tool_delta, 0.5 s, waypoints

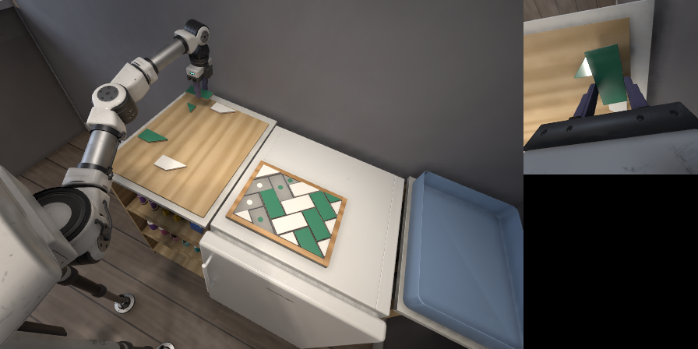R -165 616 859, 0 100 0, 34 0 94, 47. Base. Camera 1537, 10 80 60, 99 -13 0

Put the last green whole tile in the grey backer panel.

R386429492501500431490
